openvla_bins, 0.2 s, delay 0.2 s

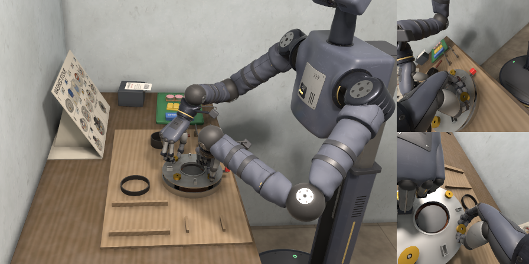R -79 86 1500, -5 87 49, -67 33 -66, 19, tips 14 30 124, 24 63 125, 6 65 125, -10 43 56, -22 42 51. L 43 138 1419, -5 87 48, -2 48 -87, 19, tips 15 -30 124, 23 -64 125, 6 -65 125, -10 -43 56, -22 -42 51. Base. Camera 1732, 5 -87 -48

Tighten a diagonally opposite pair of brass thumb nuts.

127 128 129 134 55 88 94 128 123 128 128 134 128 128 133 128 128 127 130 128 127 129 128 127 129 131 67 94 92 128 134 128 128 124 128 128 123 128 128 129 129 128 129 130 128 128 128
